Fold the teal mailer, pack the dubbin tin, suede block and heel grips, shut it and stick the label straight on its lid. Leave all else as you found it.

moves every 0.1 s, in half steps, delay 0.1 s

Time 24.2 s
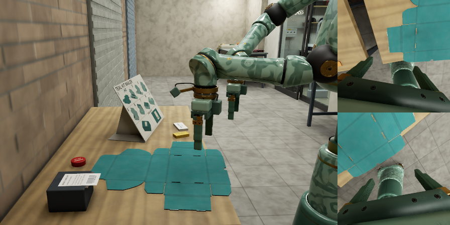C516 R564583530499600500537500593110e611487567 L525579447500600500536500593110e595521426

hold
Le497502492
Le492502476
Le490502470
R501498499
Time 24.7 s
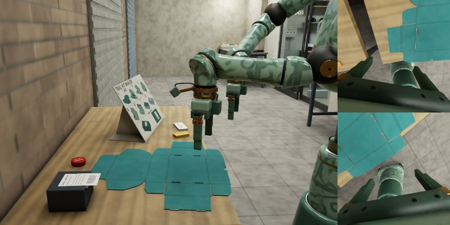C516 R564583530500600500537500593110e611487567 L525579447500600499536501593110e594522424

hold
hold
hold
L501498499 B502495506
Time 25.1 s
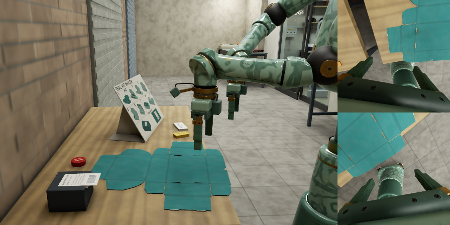C516 R564583530500600500537500593110e611487567 L525579447500600500536501593110e593522422

B508484519
B514472534
B520462547
B524454556
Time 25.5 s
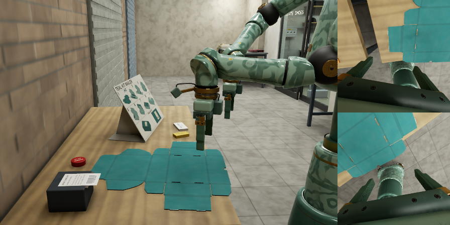C516 R557583534499600500528500596110e600487576 L526579448500600500527500596110e596522429

B526451560
B525454558
B522459552
B517467540
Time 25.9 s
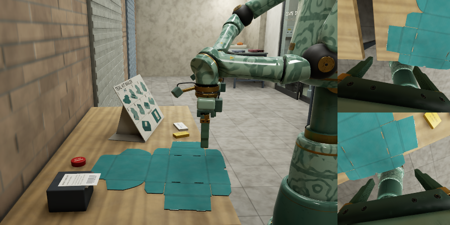C516 R544583541500600500512500599110e582487587 L527579451500600499512501599110e599522441

B510479525
B504492509
hold
hold
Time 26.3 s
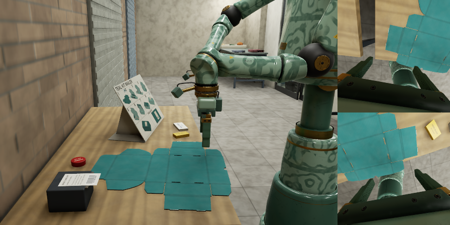C516 R538583543500600500506500600110e571487592 L527579452500600499506501600110e599522448

hold
hold
hold
hold
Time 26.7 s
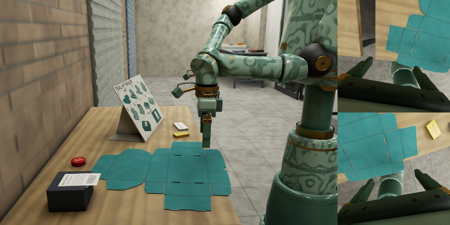C516 R539583543500600500506500600110e571487592 L527579451500600499506501600110e599522448

hold
hold
R500498500e499502504 L500498500e500506503
Re497506509 Le502516507
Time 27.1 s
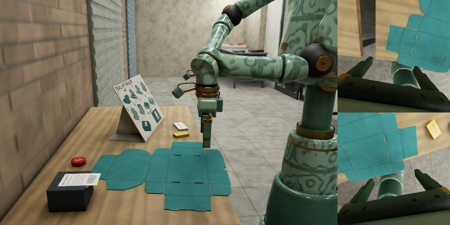C516 R539583542500600500506500600110e571487592 L527579451500600500506500600110e599522448

Re495508511 L501498501e500524511
Re493510513 L501498501e499530513
R501498501e493514516 Le499534516
Re495514514 Le497532517
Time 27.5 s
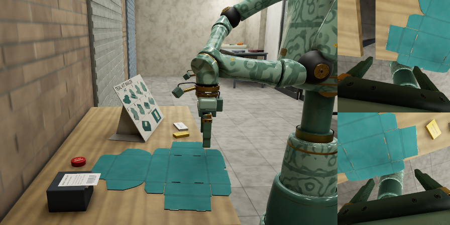C516 R539583542499600500506500600110e570489594 L527579451500600500506500600110e600527450

R500500500e495514511 Le495530517
Re494512509 L500500500e495524514
Re497508506 Le496518510
R500500500 L500500500
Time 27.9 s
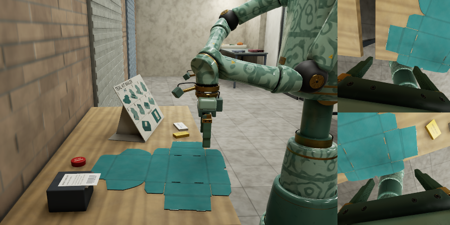C516 R539583542499600500506500600110e569492597 L527579451500600500506500600110e599533454

hold
hold
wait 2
R501500499
R504498493496502499500
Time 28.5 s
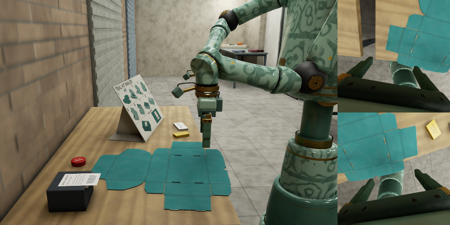C516 R539583542499600500506500600110e569492598 L527579451500600499506501600110e599534454

R510498481491506497500
R516496471487512493500e500500500
R521492461481516490500e499498501
R523488447476520488500e500500503
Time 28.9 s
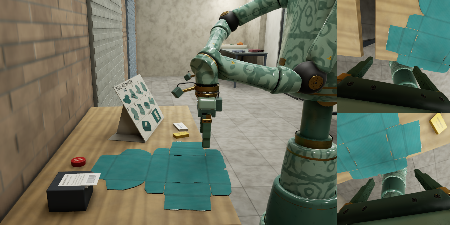C516 R541583539502600494511506599110e569493598 L527579451500600499506501600110e599534454

R527482437470526485500e503504503
R530474429467530482500e504504504
R531466422463536478500e504504504
R528456413460542472500e506504506
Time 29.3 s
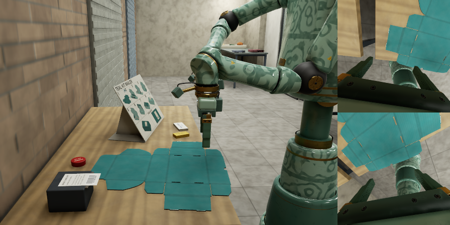C516 R546579525509596472531524592110e570493598 L527579451500600500506500600110e599534454

R524442409457548467500e506506506
R517430408454552464500e507506507
R508420411453558457500e507506507
R497410417452562451500e507506507
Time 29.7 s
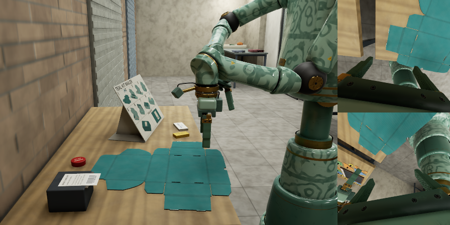C516 R551567506514578439567538564110e570494599 L527579451500600500506500600110e599534454

R483406425452564446500e509508508
R471402435452566440500e510510507
R458404451455570434500e511510508
R447410468456570430500e511510508
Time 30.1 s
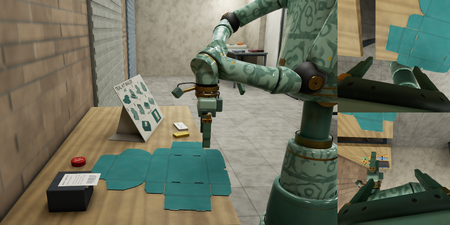C516 R548547489503547412598517512110e572495600 L527579451500600500506500600110e599534454

R439424486458570426500e511512508
R432440501460570423500
R432458515462570421500
R437476528465570419500e513514507
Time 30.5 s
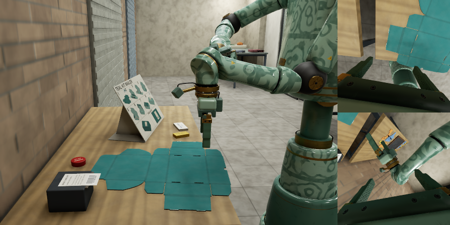C516 R535530485473525407584458465110e573496602 L527579451500600499506501600110e599534454

R447498538469566417500
R460516545473564418500
R474530547477562420500
R492542548483558423500
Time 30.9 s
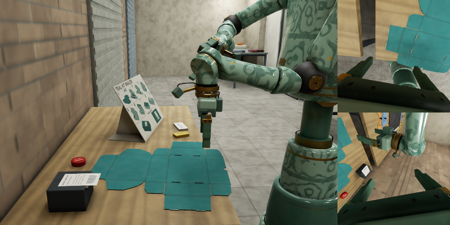C516 R523529493445529422519413454110e575497603 L527579451500600500506501600110e599534454

R508548549486554425500
R522550546490550429500
R535550545496546432500
R546544542499542438500
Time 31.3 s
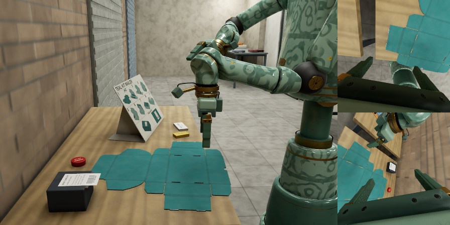C516 R524539503441555441453417471110e578500605 L527579451500600500506500600110e599534454

R553540537500538442500
R557536533503532448500
R557528530506526453500
R554522527506522459500e501500501
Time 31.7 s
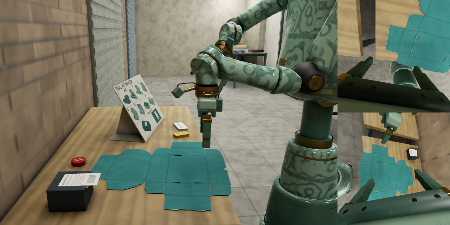C516 R536549512458580457414450493110e579500606 L527579451500600500506501600110e599534454

R550516523508518463500e503504500
R547512520508514469500e501502501
R539508518507512476500
R529506514505510483500
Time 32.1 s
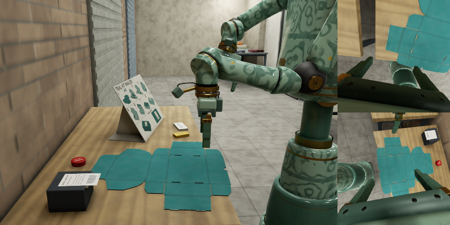C516 R547552517475590465404474503110e579500607 L527579451500600499506501600110e599534454

R520502508504506487500e501502499
R513500504503502491500
hold
R501500501
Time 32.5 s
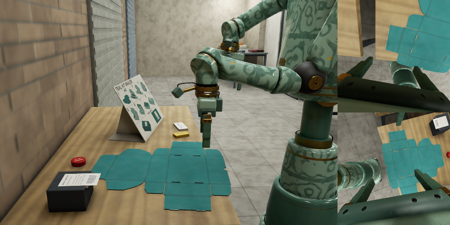C516 R551553519481593468402482506110e580500607 L527579451500600499506501600110e599534454

hold
hold
L493486527506522506486
L485472553510542510473
L483466561512550511500
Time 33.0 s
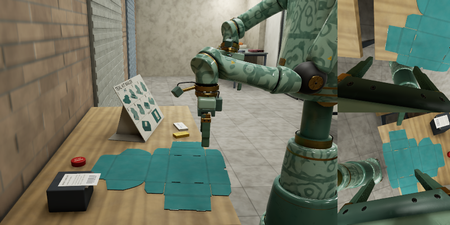C516 R551553519481593468402482506110e580500607 L526578453498600501513499599106e599534454

L483466564513550510486
L481466563513550510500
L483466561514550511486
L483468561514550511500
